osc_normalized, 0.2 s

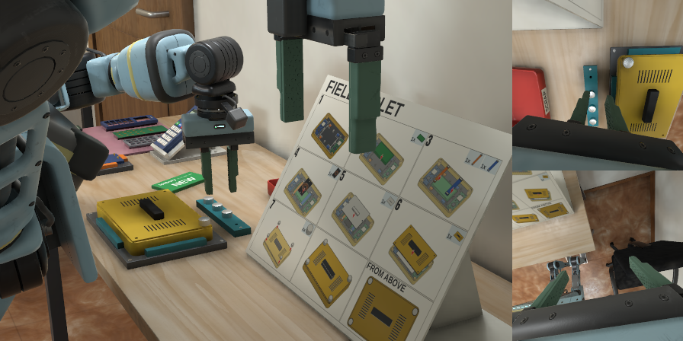R 365 -404 1102, -1 -1 -100, 0 -100 1, 110. L 516 214 836, 0 0 -100, -97 25 0, 28. Base. Camera 21 -1011 1283, 40 87 -31, 90 -43 -3

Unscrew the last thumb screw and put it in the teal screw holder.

[0.000, 0.000, 0.000, 0.000, 0.000, 0.000, -1.00, -0.069, -0.075, 0.013, 0.005, 0.004, -0.591, 0.49, 0.000, 0.000, 0.000]
